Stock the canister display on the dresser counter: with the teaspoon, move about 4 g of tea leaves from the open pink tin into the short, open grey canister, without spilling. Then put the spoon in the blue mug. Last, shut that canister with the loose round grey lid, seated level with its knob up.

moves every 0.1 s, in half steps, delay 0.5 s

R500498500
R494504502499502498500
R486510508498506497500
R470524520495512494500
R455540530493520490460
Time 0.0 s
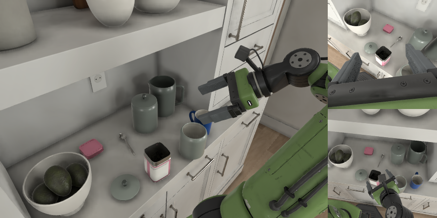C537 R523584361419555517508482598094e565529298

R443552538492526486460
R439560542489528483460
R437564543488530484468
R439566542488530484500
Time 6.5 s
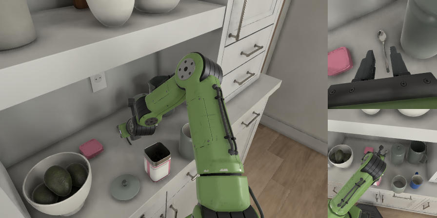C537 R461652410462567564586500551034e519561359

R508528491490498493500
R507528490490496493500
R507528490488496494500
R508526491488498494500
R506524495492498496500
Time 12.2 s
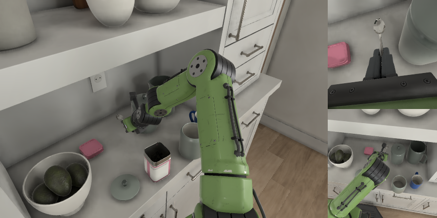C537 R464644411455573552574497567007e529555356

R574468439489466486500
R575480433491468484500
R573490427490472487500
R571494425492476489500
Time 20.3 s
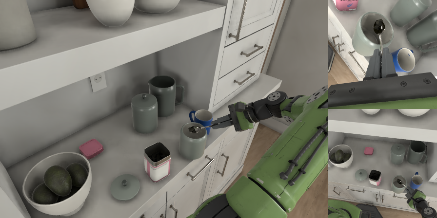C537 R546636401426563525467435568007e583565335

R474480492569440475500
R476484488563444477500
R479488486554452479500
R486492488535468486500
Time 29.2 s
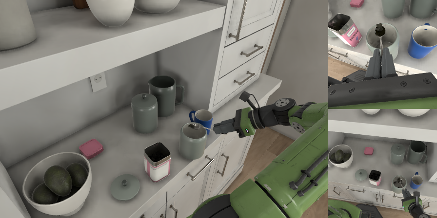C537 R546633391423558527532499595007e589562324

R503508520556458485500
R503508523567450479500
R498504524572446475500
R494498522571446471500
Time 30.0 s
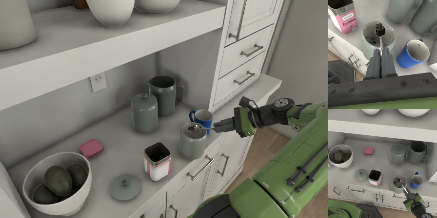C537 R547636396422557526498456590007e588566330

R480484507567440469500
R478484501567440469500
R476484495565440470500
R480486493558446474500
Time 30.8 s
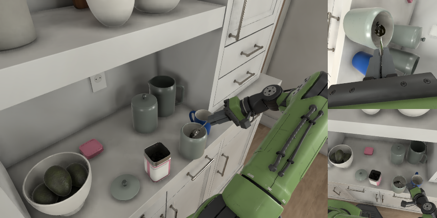C537 R541632401427565523432428487007e575559338

R511500502474526512500
R517502502457542520500
R520502503444552525500
R520502500438558527500
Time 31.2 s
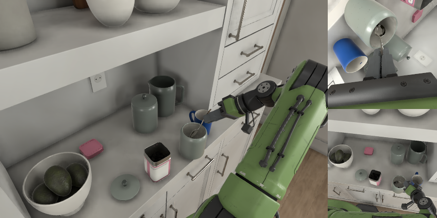C537 R538630400429567523432446450007e571555339

R519502495436560528500
R516500491435562527500
R515498486433560524500
R511494482431560522500
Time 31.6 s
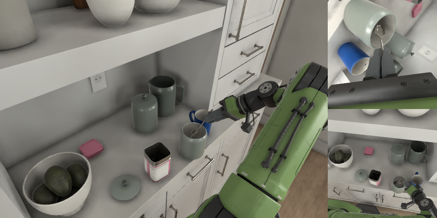C537 R540631401428565523431431478007e576559338

R507490480430558521500
R495484474435556517500
R479480463442550509500
R457474447449540499500
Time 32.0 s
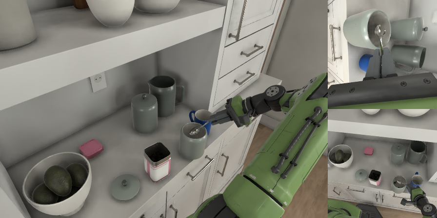C537 R544632401426562525446423532007e580561335

R438470434456530491500
R424470430462524486500
R420476428465520484500
R418486429468518484500
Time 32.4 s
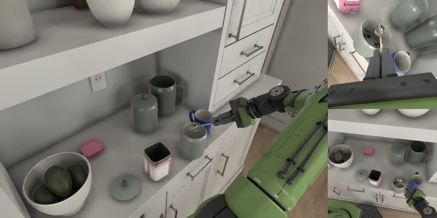C537 R545630396428565525484450585007e580555329

R418496429470518487500e433452475
R427502437474514489500
R445502451481510492500
R467500470489506496500
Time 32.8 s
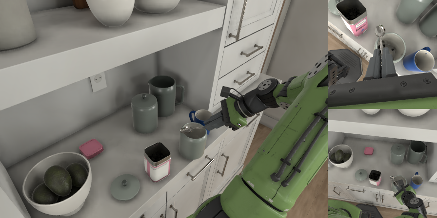C537 R532625383438576518502479598007e565537322

R488500487
R498498497
hold
hold
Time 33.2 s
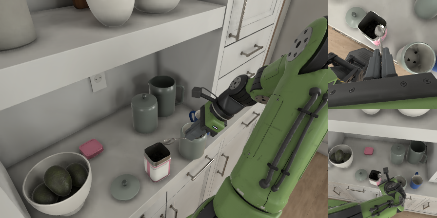C537 R516624369447584509513498599007e553529318

R500498500500500500500
R500500500
R502506499499500496500
R502514499500500490500
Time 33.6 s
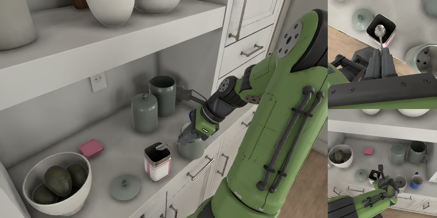C537 R513625367448585507515501599007e552529318

R500524497499500483500
R499530498499498476500
R494524499499498468500
R490512500496500465500
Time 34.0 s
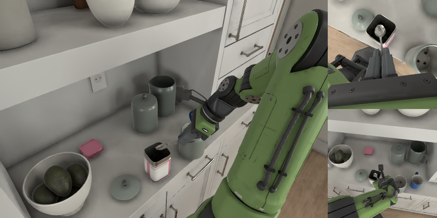C537 R513625367449586507515501599007e552529318

R486502501495500464500
R484500502494500462500
R481500502495500461500
R481500502495500461500
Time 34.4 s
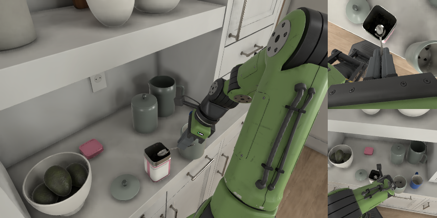C537 R513631367464593506514499599007e546528321

R478504501496500468500
R478510501497500477500
R481520502499500488500
R484524502499500498500
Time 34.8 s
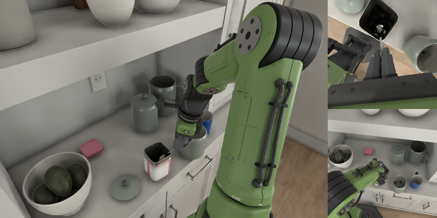C537 R510632367486599502514500599007e538527323

R484526502500500503500
R481524502501500504500
R480518500502500506500
R481510502502500506500
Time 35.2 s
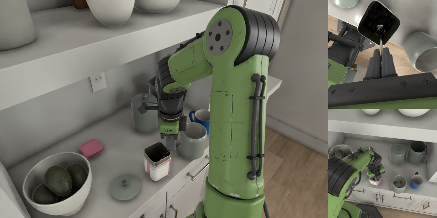C537 R505634368507600500513499599007e527531330

R490500500502500513500
R499496498504500522500
R510494497504500532500
R518492497505500536500e569494482
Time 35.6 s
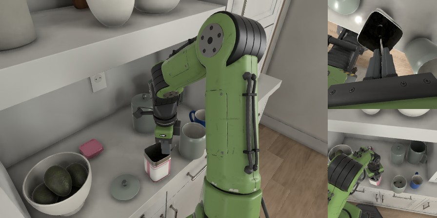C537 R501639369505600500514500599007e526533335

R520490497506500538500
R519492495506500538500
R518492497506500538500
R518492497505500536500
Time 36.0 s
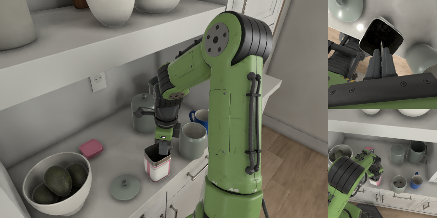C537 R500640369491600502514499599007e531532333

R519492495505500536500
R521494494506500538500
R522494496506500541500
R522496496507500542500
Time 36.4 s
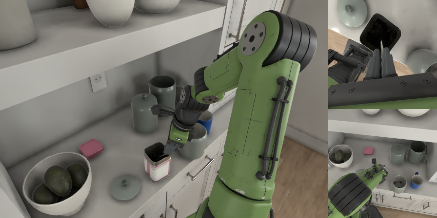C537 R503638368468595506514499599007e542532330

R520496497507500545500
R518496497508500550500
R515494496508500550500
R514492499508502547500
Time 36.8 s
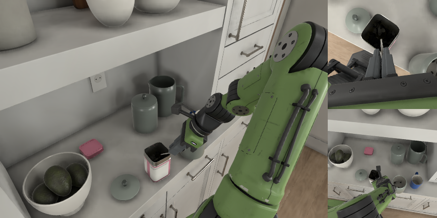C537 R508637367442581510514499599007e561538328

R520490507505504536500
R529490515504508525500
R540488523503512510500e529524473
R548486526502516503500
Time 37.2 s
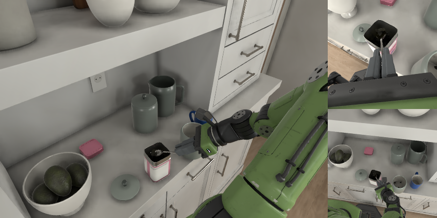C537 R512636367418556514515498599007e580553327

R550484530500516500500
R551486531500516500500
R551490534499512498500
R551496537499508498500
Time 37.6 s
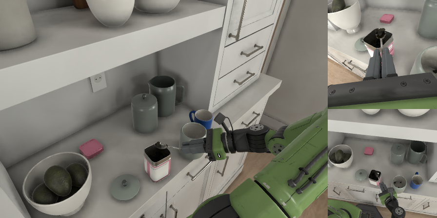C537 R518634370410539520521498598007e590564323

R550498540499504496500
R552502541499502496500
R552502541499500496500
R549502538499500496500
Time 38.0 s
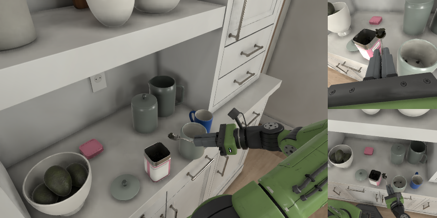C537 R527632376412539528530498595007e592563319

R539502531
R527500522
R513500510499502498500
R504498502
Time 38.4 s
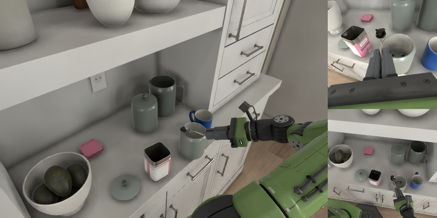C537 R539633385414542530532499595007e594568320

hold
hold
hold
hold
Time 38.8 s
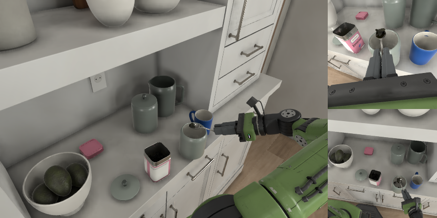C537 R546633391415543530533499595007e595571322

R500498503511490492500
R500498507527480482500
R500498513544468469500
R497496515558460461500
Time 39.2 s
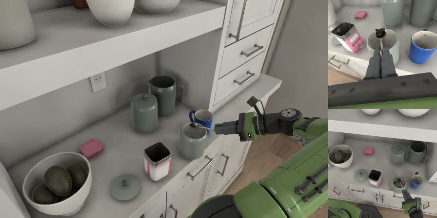C537 R546633391415544530533499594007e595571322

R496496518567452459500
R497498515568450461500
R495498514569448465500
R493498510569446468500
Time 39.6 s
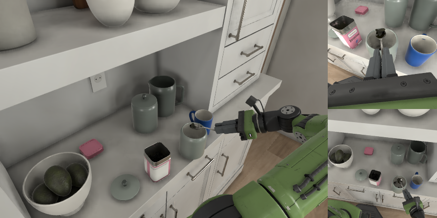C537 R546633392417548527519479596007e592569325

R490496510570444469500
R489494508568444471500
R486492505568442471500
R484490502567440469500
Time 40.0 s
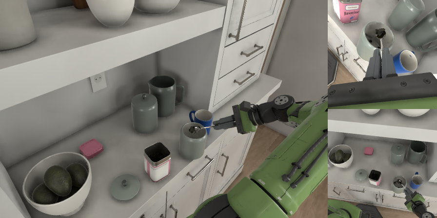C537 R546633396423558525477437574007e585563331

R483490501565440470500
R482490496564442472500
R485492494555452476500
R490494493541464481500
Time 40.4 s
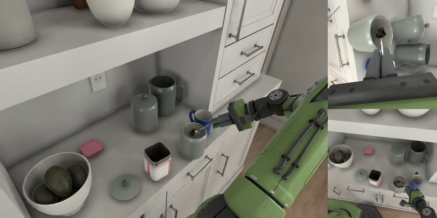C537 R544633398425561524445422528007e581561334

R494496495523480490500
R498496497506494498500
R504498499485514507500
R508498501467530515500
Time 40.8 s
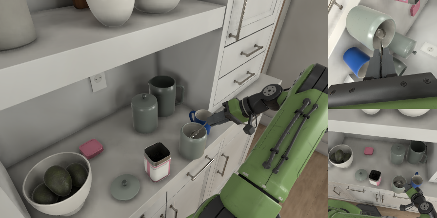C537 R540631398429566523431439462007e573555337

R514498502450546523500
R514496502441556528500
R515496496436560528500
R514496495435560527500
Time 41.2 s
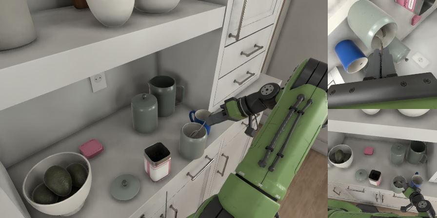C537 R540631397429567523431443455007e572555338

R511494492434560525500
R507488490433558524500
R505484486431558522500
R501484484432558519500
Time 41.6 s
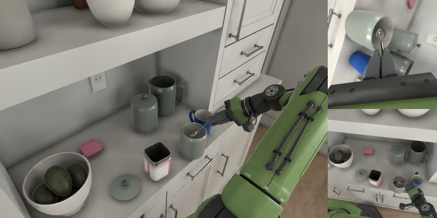C537 R543631398426563524437423508007e578558335

R488482474435552514500
R471478465443546511500
R448474449451536505500
R432474437457526500500
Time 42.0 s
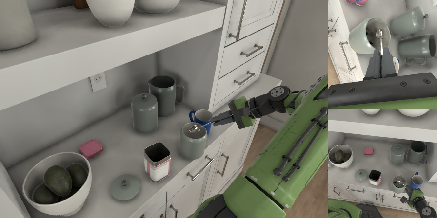C537 R545629396426563525465433565007e581558331

R421478429462520496500
R418486429465518497500e447442473
R418496429470516497500e452454476
R423504433473514498500
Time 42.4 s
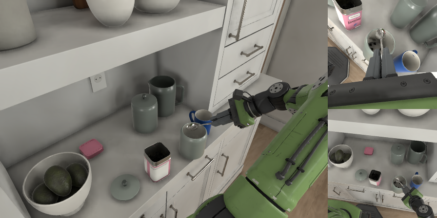C537 R541626391429566523494462592007e579552328

R439506446479510499500
R458504462484508499500
R479502479
hold
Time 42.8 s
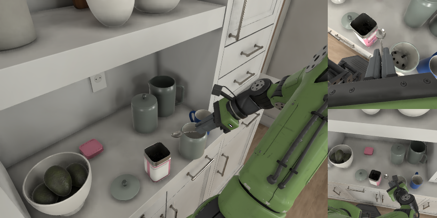C537 R523623375434573514510490599007e566536321

hold
hold
hold
hold
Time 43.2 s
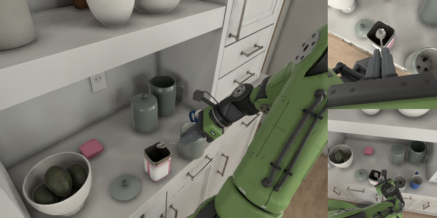C537 R514624367435575510516501599007e560533319

R501498502
hold
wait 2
R500504497498500494500
R500514497498500487500
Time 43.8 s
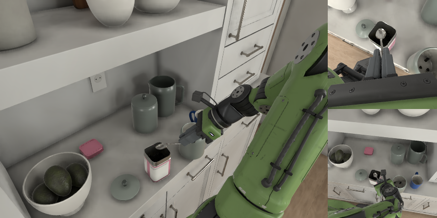C537 R514624367435575510516501599007e560533319

R499526498499498478500
R497532500498498471500
R494524499497498467500
R490512500495498464500
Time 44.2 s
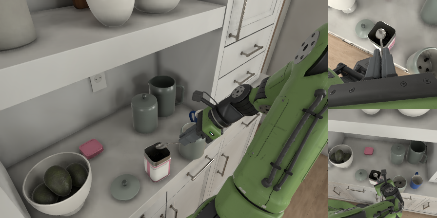C537 R514624367435575509516501599007e560533319

R486502501495500461500
R483498501495500461500
R481498502495500461500
R480500500494500462500
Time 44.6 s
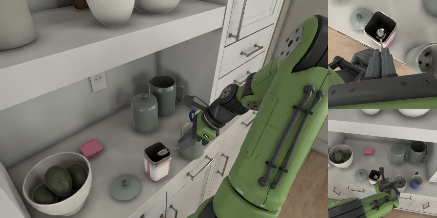C537 R513630367451587507514500599007e552530322

R480504503496500468500
R480512503496500475500
R481520502
R481524502
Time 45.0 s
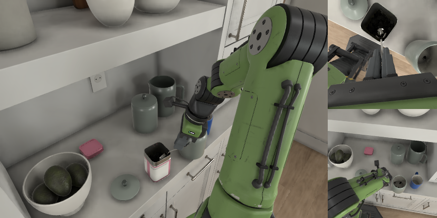C537 R510631367477597503514500599007e539527322

R481526502
R481526502501500502500
R478520501
R478512501501500504500
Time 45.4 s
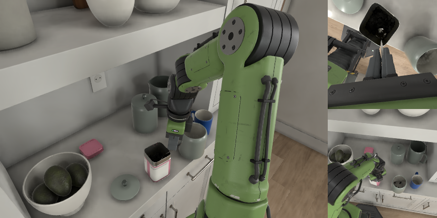C537 R506633368494600500514500599007e533528326

R486502501503500510500
R494496499505500519500
R508492497505500529500e552496488
R518490497505500536500e569498485
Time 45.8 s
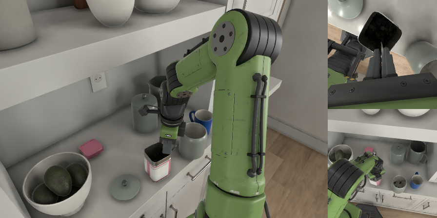C537 R502639369494600501514500599007e530532333

R522490496506500541500
R519492495506500541500
R519492495506500538500
R519492495505500536500
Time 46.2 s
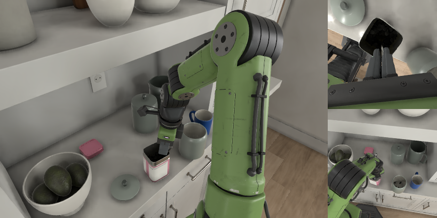C537 R500639369483598503514500599007e535532332

R520492497506500538500
R522494496506500538500
R524496495506500538500
R524498495506500541500
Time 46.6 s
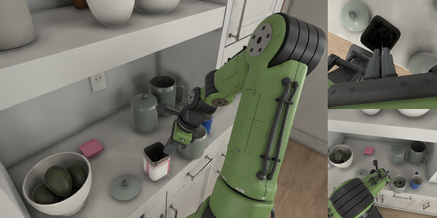C537 R504638368456590507514499599007e549534330

R522498496507500545500
R519496495506500548500
R515496496508500550500
R513496498508500550500
